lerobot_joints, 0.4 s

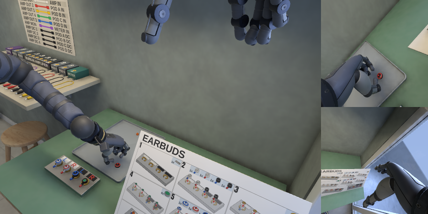R joints 120 34 -75 104 87 -103 69, 480 -100 582, 0 0 -100, 100 0 0, 96, tips 15 -12 123, 21 106 124, 4 106 125, -13 107 122, -28 104 102. L joints 27 61 -68 113 9 -65 91, 442 308 31, 0 0 -100, -93 -36 0, 13, tips 17 -27 106, 18 -66 108, 6 -44 74, -10 -40 66, -22 -39 59. Torso joints 780. Base. Camera 350 -301 618, 35 80 -49, 93 -37 6
{"right_j1.pos": 120.1, "right_j2.pos": 33.5, "right_j3.pos": -74.6, "right_j4.pos": 103.8, "right_j5.pos": 87.1, "right_j6.pos": -102.6, "right_j7.pos": 69.2, "right_grip.pos": 100, "right_thumb_x.pos": 14.9, "right_thumb_y.pos": -12.0, "right_thumb_z.pos": 123.1, "right_index_x.pos": 21.1, "right_index_y.pos": 105.6, "right_index_z.pos": 124.2, "right_middle_x.pos": 4.0, "right_middle_y.pos": 106.3, "right_middle_z.pos": 125.3, "right_ring_x.pos": -12.5, "right_ring_y.pos": 106.7, "right_ring_z.pos": 121.6, "right_little_x.pos": -28.2, "right_little_y.pos": 104.4, "right_little_z.pos": 102.2, "left_j1.pos": 26.9, "left_j2.pos": 61.1, "left_j3.pos": -68.5, "left_j4.pos": 112.9, "left_j5.pos": 8.9, "left_j6.pos": -64.8, "left_j7.pos": 90.6, "left_grip.pos": 13, "left_thumb_x.pos": 17.2, "left_thumb_y.pos": -27.4, "left_thumb_z.pos": 106.3, "left_index_x.pos": 17.5, "left_index_y.pos": -66.5, "left_index_z.pos": 107.6, "left_middle_x.pos": 6.4, "left_middle_y.pos": -43.6, "left_middle_z.pos": 73.8, "left_ring_x.pos": -10.0, "left_ring_y.pos": -40.5, "left_ring_z.pos": 65.6, "left_little_x.pos": -21.5, "left_little_y.pos": -39.3, "left_little_z.pos": 59.4, "t1.pos": 779.7, "forward.pos": 0.0, "left.pos": 0.0, "turn_left.pos": 0.0}

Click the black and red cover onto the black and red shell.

{"right_j1.pos": 120.1, "right_j2.pos": 33.5, "right_j3.pos": -74.6, "right_j4.pos": 103.8, "right_j5.pos": 87.1, "right_j6.pos": -102.6, "right_j7.pos": 69.2, "right_grip.pos": 100, "right_thumb_x.pos": 14.9, "right_thumb_y.pos": -12.0, "right_thumb_z.pos": 123.1, "right_index_x.pos": 21.1, "right_index_y.pos": 105.6, "right_index_z.pos": 124.3, "right_middle_x.pos": 3.9, "right_middle_y.pos": 106.3, "right_middle_z.pos": 125.3, "right_ring_x.pos": -12.6, "right_ring_y.pos": 106.7, "right_ring_z.pos": 121.6, "right_little_x.pos": -28.2, "right_little_y.pos": 104.3, "right_little_z.pos": 102.2, "left_j1.pos": 26.9, "left_j2.pos": 60.4, "left_j3.pos": -68.6, "left_j4.pos": 111.4, "left_j5.pos": 8.7, "left_j6.pos": -63.6, "left_j7.pos": 90.1, "left_grip.pos": 13, "left_thumb_x.pos": 17.3, "left_thumb_y.pos": -27.7, "left_thumb_z.pos": 106.6, "left_index_x.pos": 17.6, "left_index_y.pos": -66.4, "left_index_z.pos": 107.7, "left_middle_x.pos": 6.4, "left_middle_y.pos": -43.4, "left_middle_z.pos": 73.8, "left_ring_x.pos": -10.0, "left_ring_y.pos": -40.4, "left_ring_z.pos": 65.4, "left_little_x.pos": -21.4, "left_little_y.pos": -39.6, "left_little_z.pos": 59.1, "t1.pos": 779.8, "forward.pos": 0.0, "left.pos": 0.1, "turn_left.pos": 0.0}
